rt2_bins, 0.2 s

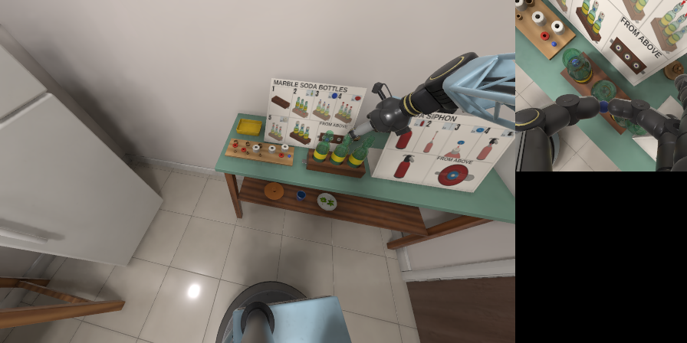R 365 707 237, -18 44 -88, 91 41 2, 8, tips 0 -14 157, 30 100 174, 0 18 159, -30 100 174. Base. Head 83 55. Camera -52 274 674, 7 56 -82, 99 -12 0

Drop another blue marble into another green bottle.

0 136 124 121 127 129 119 255 128 128 128 128 128 128 128 128 128 128 128 128 128 128 128 128 128
